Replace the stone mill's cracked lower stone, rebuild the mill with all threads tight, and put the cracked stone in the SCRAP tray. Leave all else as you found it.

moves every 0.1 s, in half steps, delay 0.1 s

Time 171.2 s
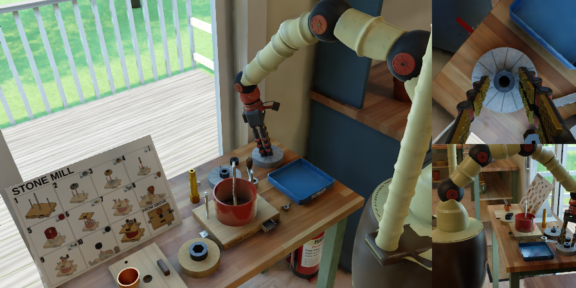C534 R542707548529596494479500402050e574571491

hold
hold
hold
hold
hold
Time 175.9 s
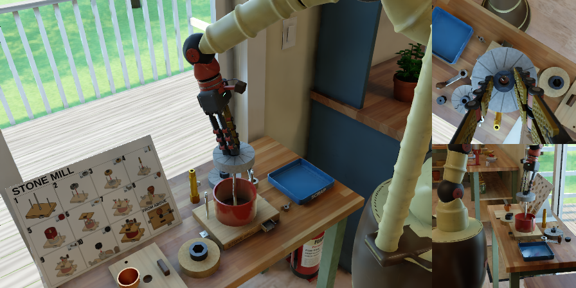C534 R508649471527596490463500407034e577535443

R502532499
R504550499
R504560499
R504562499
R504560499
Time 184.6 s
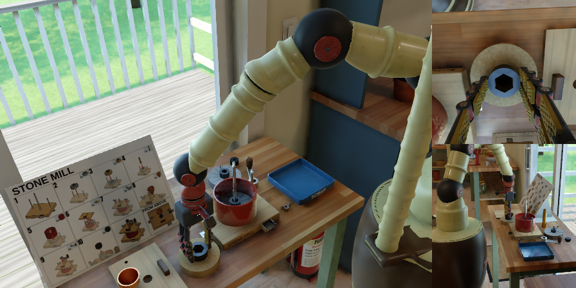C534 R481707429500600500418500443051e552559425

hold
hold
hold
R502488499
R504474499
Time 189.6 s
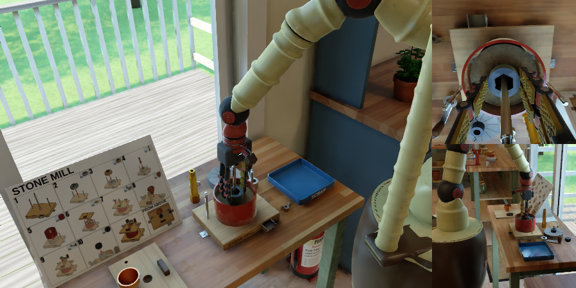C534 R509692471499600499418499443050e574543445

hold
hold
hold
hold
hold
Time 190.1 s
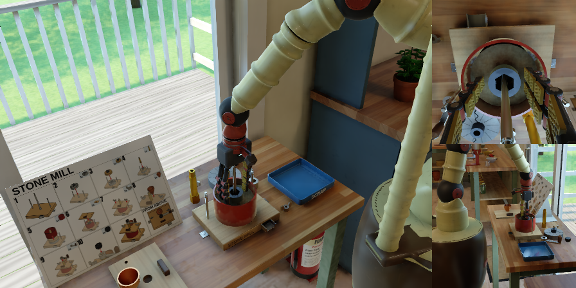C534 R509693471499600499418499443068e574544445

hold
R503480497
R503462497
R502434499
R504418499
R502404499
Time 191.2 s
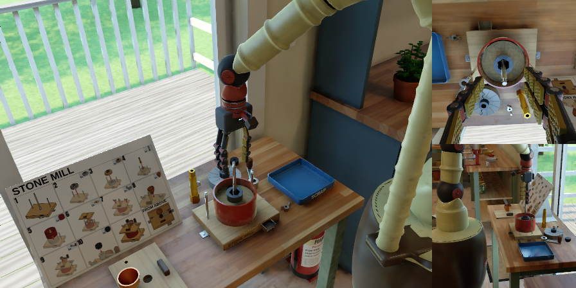C534 R509664471498600499418498443068e589530439

R447496534
R442520538502500499500
R439534541
R433540543
R427550548
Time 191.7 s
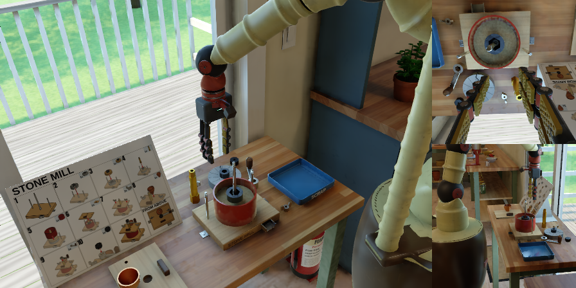C534 R495661480500600499418500443046e577536445

R421558550
R433560543
R454556531
R476542516
R491526506
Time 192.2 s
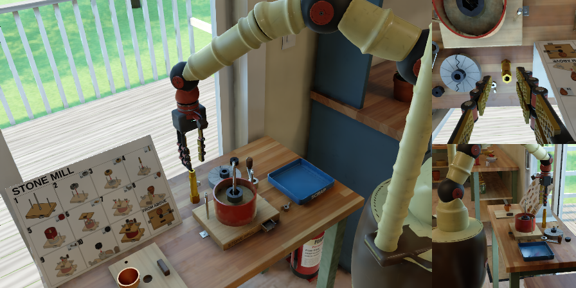C534 R477676492501600499418500443042e560554454

R499512498
hold
hold
R502496499
R502498499
R502508499500498500500
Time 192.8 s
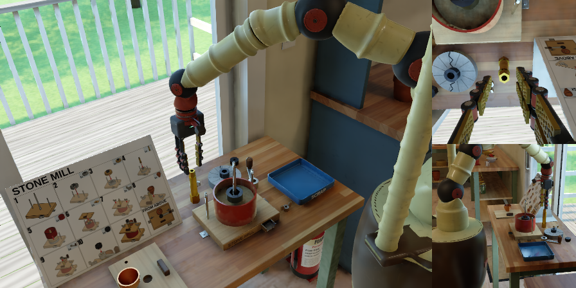C534 R475681492500600500418500443042e558556455

R502524499502496499500
R502542499502496499500
R502554499500498500500
R504558499
R504554499
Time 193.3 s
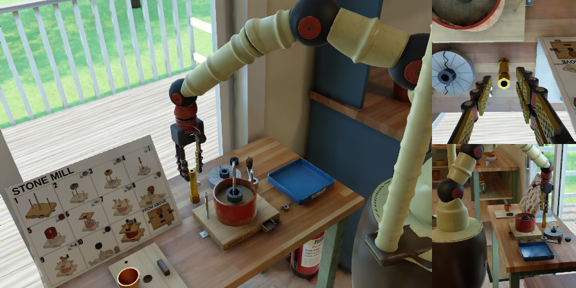C534 R475689493500600500419500441042e555561456

R504540499
R502524499
R502508499
hold
hold
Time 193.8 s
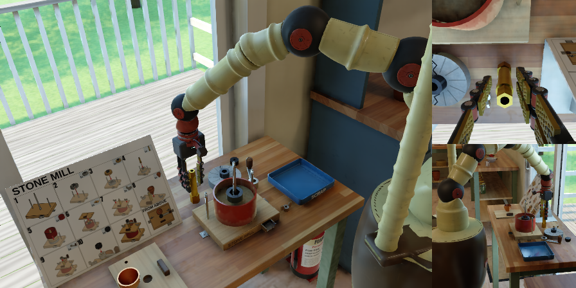C534 R475699493500600500419500441042e552567458

R503496497500502500500
R503496497500502500470
R501496497500502500500
hold
hold
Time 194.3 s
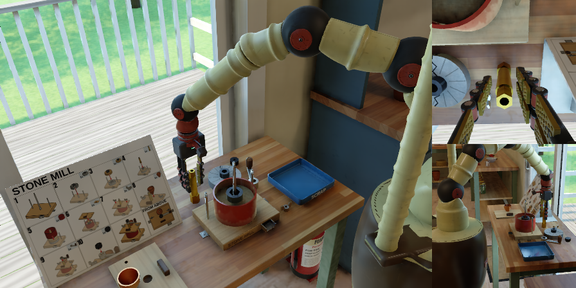C534 R475700492500600500419500442042e552567458

R504494499
hold
hold
hold
hold
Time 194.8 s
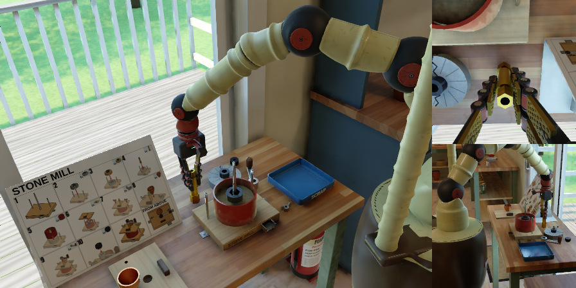C534 R475699492500600500419500442022e552566457

hold
hold
hold
hold
R502488499
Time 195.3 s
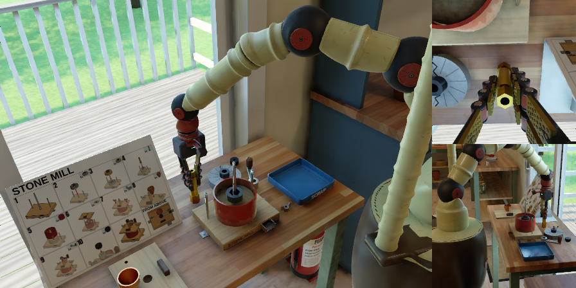C534 R475699492500600500419500442022e552567458

R503474497
R507448495
R513424490
R526400483
R536388477
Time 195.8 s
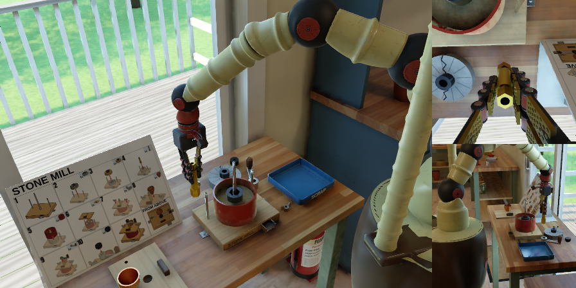C534 R477689491500600500419500442022e556561456

R543384472
R548384468
R551386467
R557390465
R559398464
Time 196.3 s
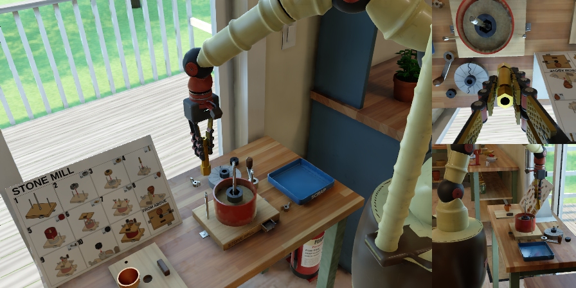C534 R488660484499600500419500442022e572541448

R554408464
R548422468
R543436472
R539446474
R539456474
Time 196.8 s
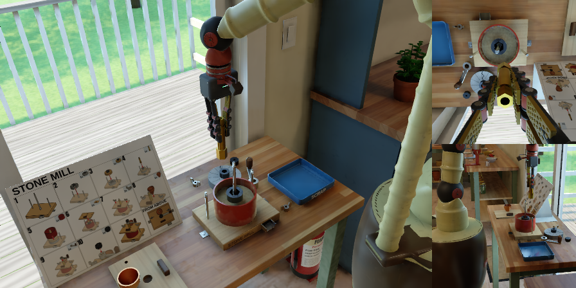C534 R500642476500600500419500442022e589528439

R539478474
R536502477500502500500
R525516486
R510516494
R502508499
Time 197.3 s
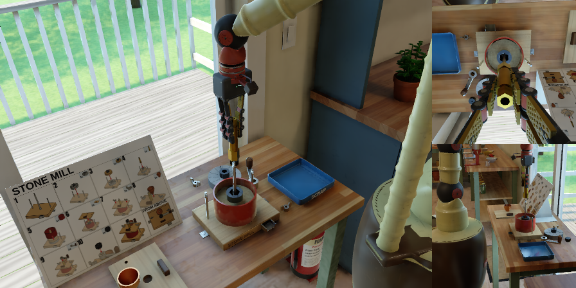C534 R509640471500600500418500443022e597524436

hold
hold
hold
R503494497
hold
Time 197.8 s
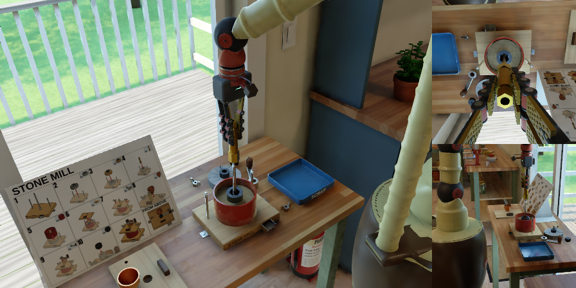C534 R509641471500600500418500443022e597524436

hold
R501494497
hold
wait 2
R504496499498498501500
R504502500
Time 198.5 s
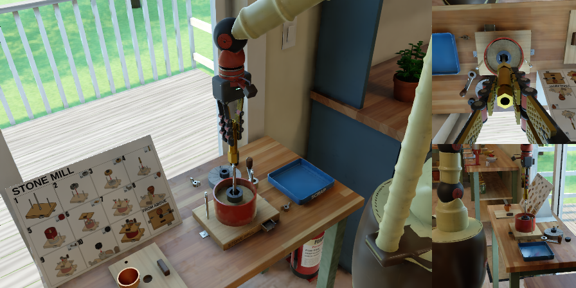C534 R509641471500600500418500443022e596524436

R504512500
R504520499
R504518499
R504512499
R504508499
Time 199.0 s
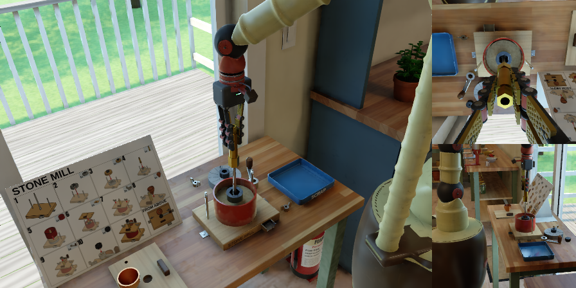C534 R509646471500600499419500442022e595526437

R504506499
hold
hold
R503494497
hold
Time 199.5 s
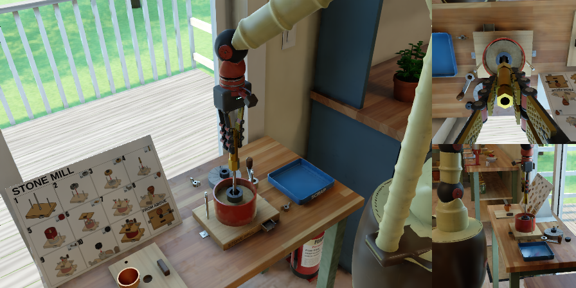C534 R509648471500600499419500442022e594526437

R502498499
R502512499
R502530499501500502500
R504550499
R504560499
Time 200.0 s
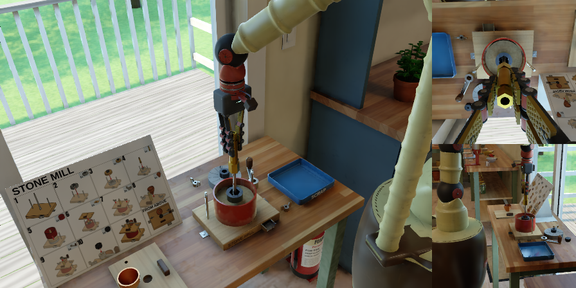C534 R509652471500600499419499442022e592527438

R501568497501500504500
R502562499
R501548497
R502530499
R502514499
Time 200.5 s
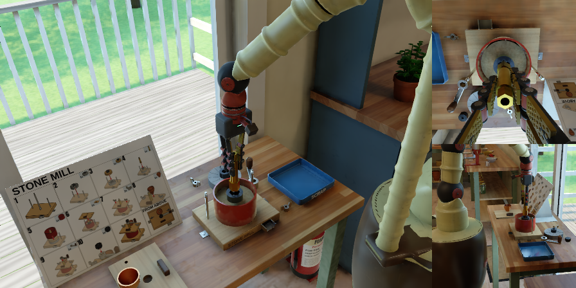C534 R509668471499600500419499442022e585533440

R502502499
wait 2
R501496497
R501496497499500503500
R502498499501500502500
R502498499502500499500
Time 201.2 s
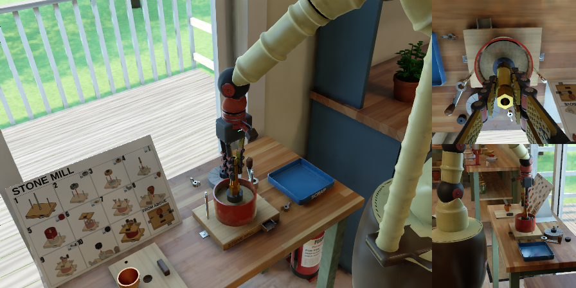C534 R509672471499600500419499442022e584534441

hold
R503500497497500499500
R504504499
R504508499
hold
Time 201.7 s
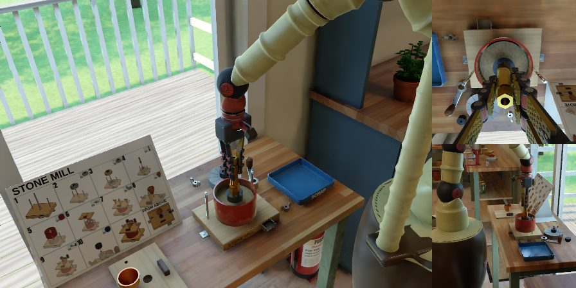C534 R509672471500600499419499442022e583534441

hold
R503504497
R503500497
R503496497
R503490497
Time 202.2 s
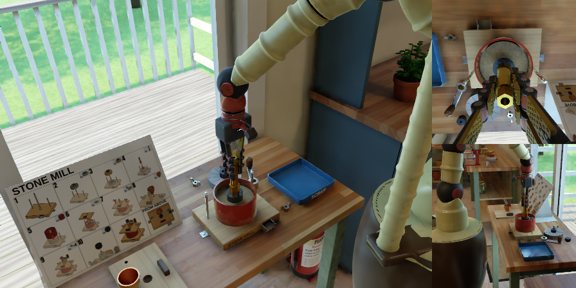C534 R509672471499600499419499442022e583534441

hold
hold
R504492499
hold
hold
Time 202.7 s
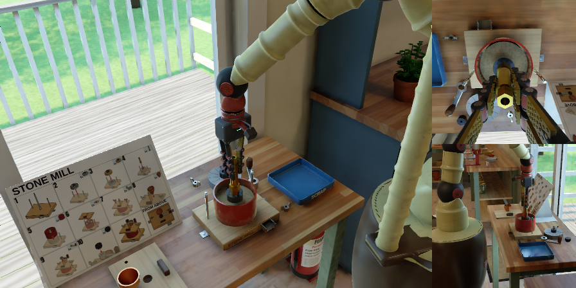C534 R509671471500600499419500442022e584534441

R502494499500500504500
hold
R501496497500500504500
R501498497
R501498497499496498500
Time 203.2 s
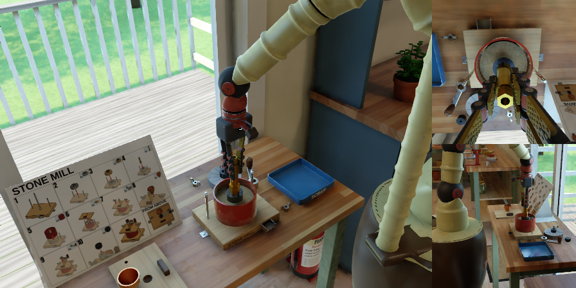C534 R509672471498600499419498442022e584534441

R502496499499494496500
R502496499502494499500
R504496499504498505500
R504496499500508504500
R501496497496514500500
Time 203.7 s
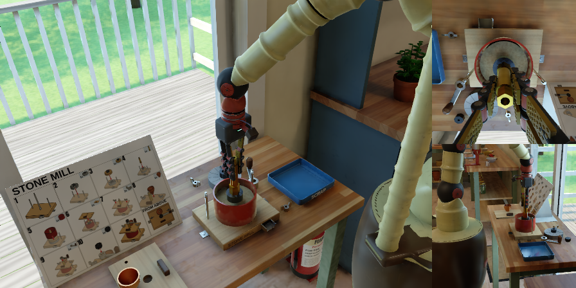C534 R509672471499600500421499439022e584534441

R502498499499512496500
R502496499504504499500
R504498499503498503500
R502498499500492504500
R502494499498494501500
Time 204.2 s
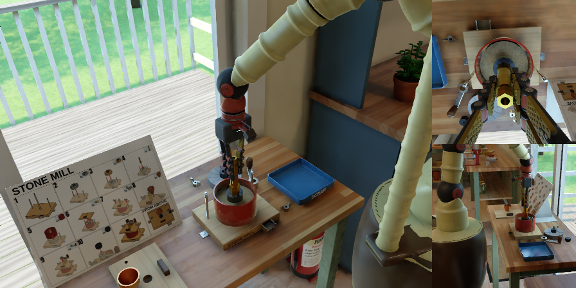C534 R509672471499600500417500444022e583534441

R502492499499498496500
R503494497502496499500
R503494497504492505500
R503494497500494504500
R501494497494498500500
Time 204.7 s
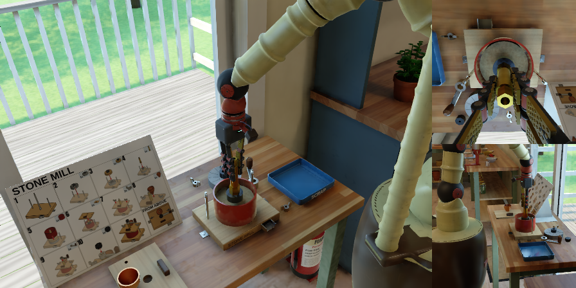C534 R509673471499600500420499440022e584534441

R501494497496504500500
R501496497502508499500
R503498497
R504500499
R502500499
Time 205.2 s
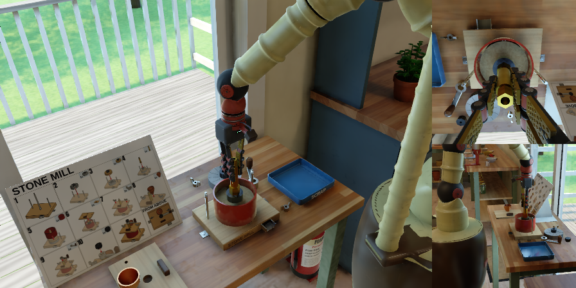C534 R509673471500600500419500442022e583534441

R502498499
hold
hold
hold
hold
R503492501
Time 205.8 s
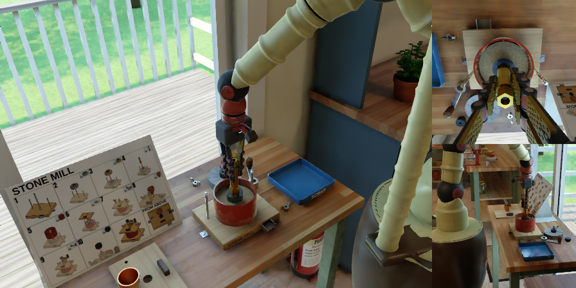C534 R509674471499600500419499442022e583535441

hold
hold
hold
R504506499
R504518499
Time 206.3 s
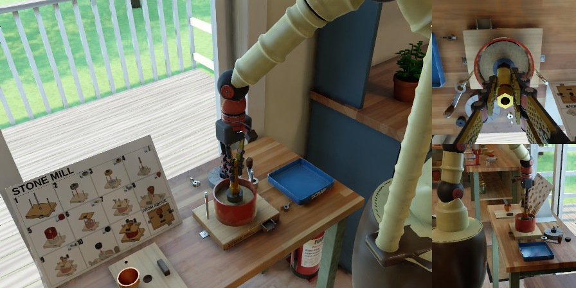C534 R509674471499600499419499442022e583535442

R502524499
R502518499
R504510499
R504508499501500502520
R504504499
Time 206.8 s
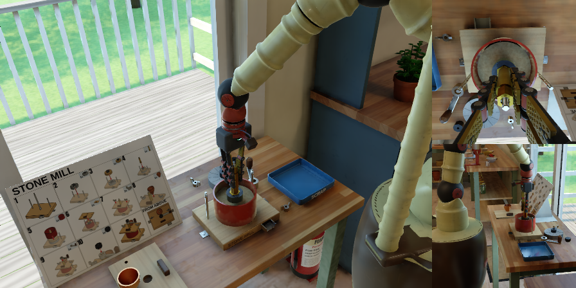C534 R509680471499600499419499442022e580537443

hold
hold
hold
hold
hold
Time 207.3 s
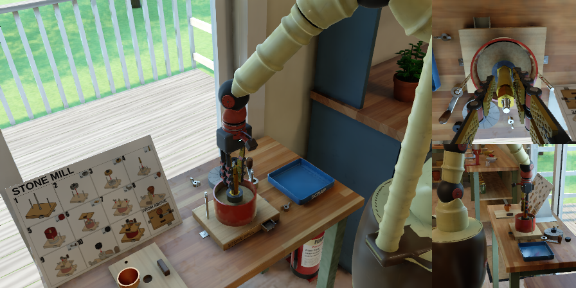C534 R509680471499600499419499442034e580538443

hold
hold
R502496499
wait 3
R504482499
R504464499
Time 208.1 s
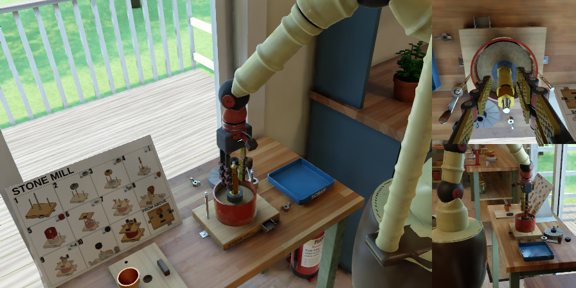C534 R509680471499600500419499442042e580538443

R501440497
R503422497
R502412499
R501412497499500498487
R491424488
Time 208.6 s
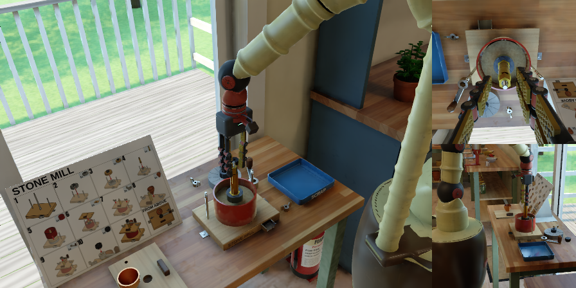C534 R509667471498600500419499442042e587531440

R480438478
R463470461
R448502445
R435536433
R427558428
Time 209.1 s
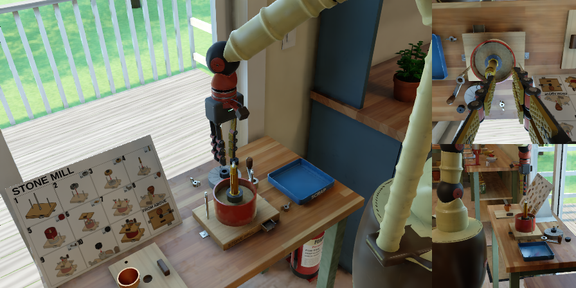C534 R501654464499600500419499442029e587529436

R425572424
R426578422
R426578422
R427580423499502503500
R425580424
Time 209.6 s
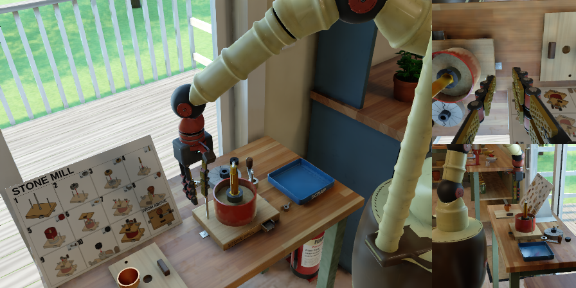C534 R481673444501600500419501442029e566543431

R428580425
R431578428
R438576434501500502500
R452570448
R466562464
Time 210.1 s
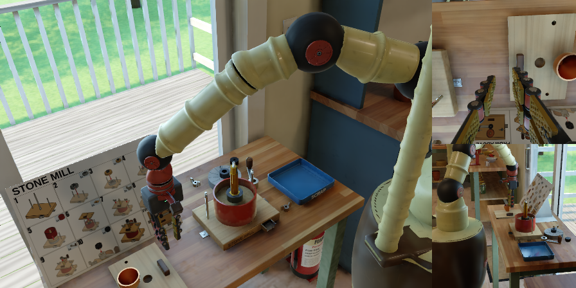C534 R462694426501600501418501443029e547563423

R482544481
R495528493
R501512497
R504504499499500503500
hold
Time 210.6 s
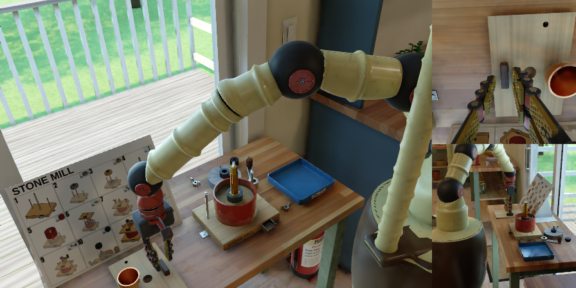C534 R457706421501600500418501443029e541572420

hold
R502510499
R502526499
R502532499
R502524499
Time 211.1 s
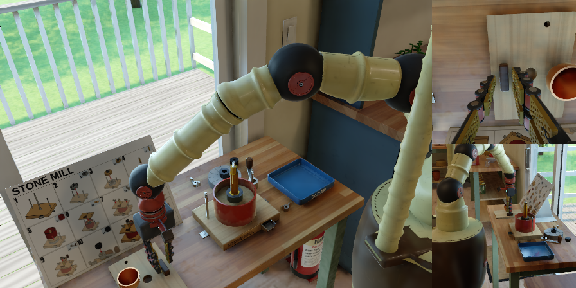C534 R457707421500600500418500443029e540574420

R502510499
R504500499
hold
hold
R502496499500498500500
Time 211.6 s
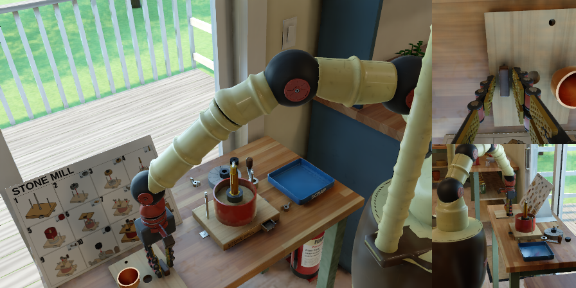C534 R457712421500600500418500443029e539576420

R502496499500498500478
hold
hold
hold
hold
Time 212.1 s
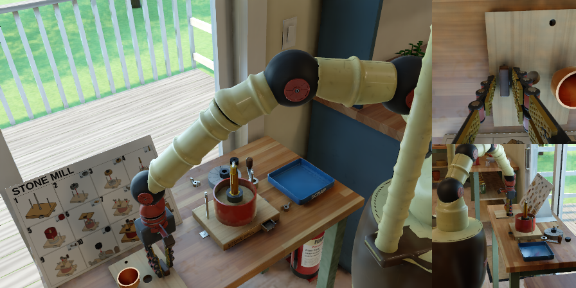C534 R456712421500600500419500442027e539576420

hold
hold
hold
hold
hold
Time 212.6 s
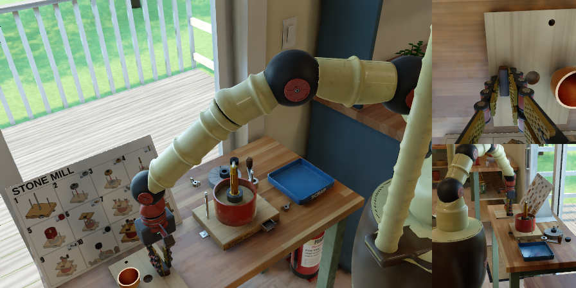C534 R457712421500600500419500442016e539576420

R504494499
R504486499
R504474500500502500500
R508448503500506500500
R517424511498512501500
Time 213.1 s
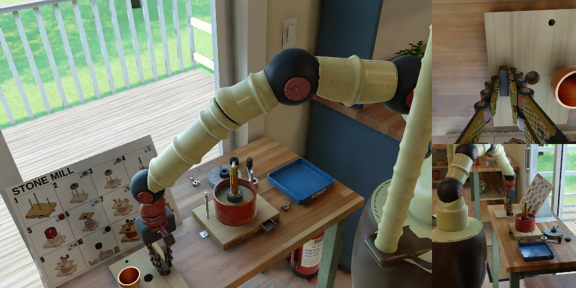C534 R457711421501600500418501442015e540575420

R536402520499524503500
R554392533500538500500
R563390540500546500500
R565392541499550498500
R566392543499550498500
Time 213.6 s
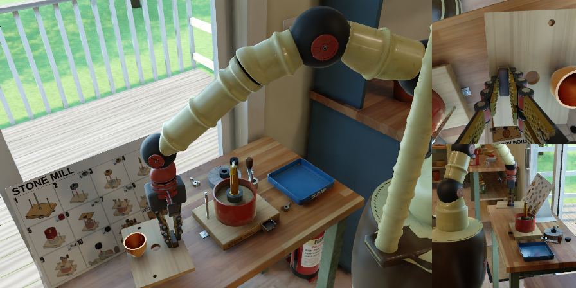C534 R465690426500600500408500461015e553556424

R566392543500550500500
R567392545500552500500
R569394544500552500500
R569402544500552500500
R569414544500552500500
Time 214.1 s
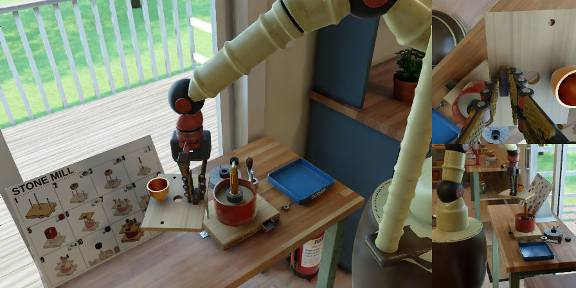C534 R484661439500600500401500512015e574536428

R575442550499556498500
R581468554499562498500
R583486553500562500500
R577492549502556499500
R568504542502548499500
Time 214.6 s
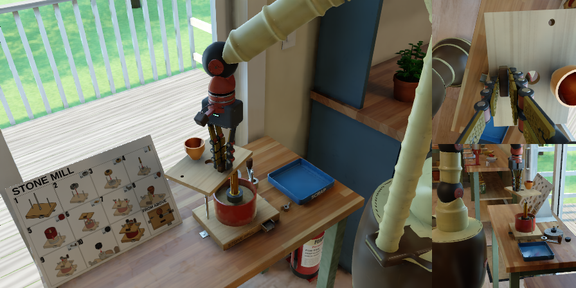C534 R504648453500600499421500561015e593526431

R553518535502540499500
R532524522502526499500
R514520509
R504510500503502501500
hold
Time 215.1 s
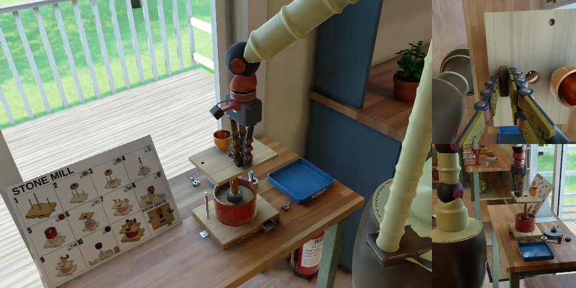C534 R515653460500600499442501581015e598525433

hold
hold
R504498500503500503500
R504504500504502505500
R506516498
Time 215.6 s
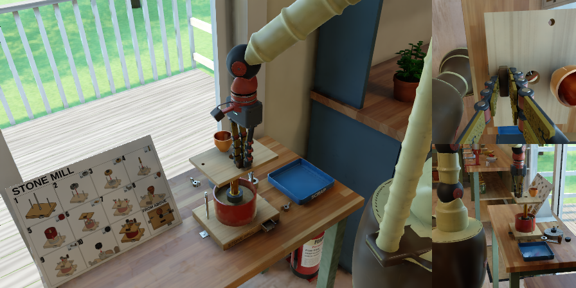C534 R516654460500600500442500582015e598525433

R504526499
R502534499503500501500
R502536499
R503528497
R503516497
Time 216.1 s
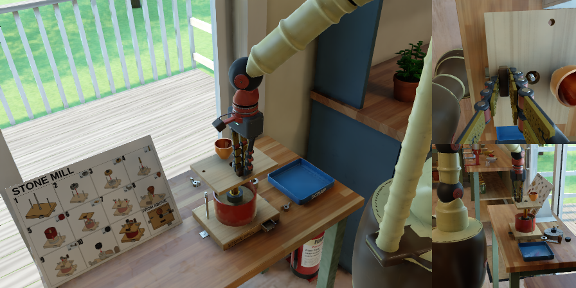C534 R516663461499600501443498582015e595527434

R502504499
R504500499
hold
R503496497
R503496497
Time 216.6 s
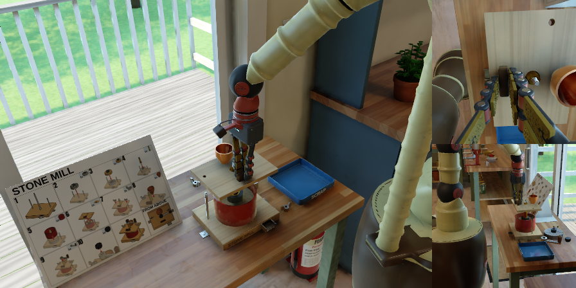C534 R516666460498600501443498582015e593528434

R504496499
R504496500
R505496502
R503496501
R500496500
